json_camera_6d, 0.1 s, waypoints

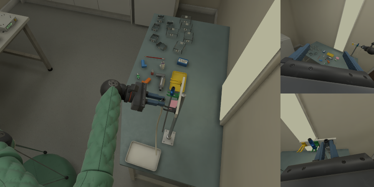R 87 31 820, 96 21 17, -9 84 -53, 16. L -561 -508 869, 96 -10 25, 20 88 -44, 110. Camera 1279, 0 -53 -85
{"right": {"position": [0.087, 0.031, 0.820], "rotation": [0.256, -0.493, -0.831, -0.087, 0.845, -0.528], "gripper": 0.016}, "left": {"position": [-0.561, -0.508, 0.869], "rotation": [0.179, -0.471, -0.864, 0.201, 0.877, -0.437], "gripper": 0.110}}

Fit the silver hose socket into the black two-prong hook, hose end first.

{"right": {"position": [0.109, 0.038, 0.818], "rotation": [0.261, -0.495, -0.828, -0.086, 0.843, -0.531], "gripper": 0.000}, "left": {"position": [-0.562, -0.507, 0.869], "rotation": [0.177, -0.471, -0.864, 0.201, 0.877, -0.437], "gripper": 0.110}}
